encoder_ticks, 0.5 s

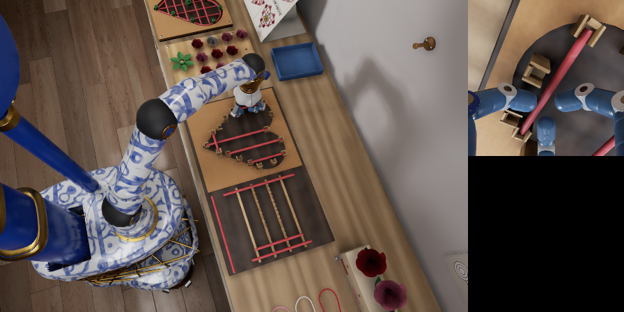R joints -35 31 -11 80 5 70 114, 520 241 27, 1 0 -100, -1 -100 0, 21, tips 0 -18 132, 16 9 133, -16 9 132. Torso joints 286. Base. Camera 258 -270 1092, 15 31 -94, 95 -29 6
1651,2399,1926,2957,2110,2839,3350,21,0,-18,132,16,9,133,-16,9,132,286,0,0,2048

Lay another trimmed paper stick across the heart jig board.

1753,2244,1939,3110,2213,2721,3201,21,0,-18,132,16,9,133,-16,10,132,286,0,0,2048
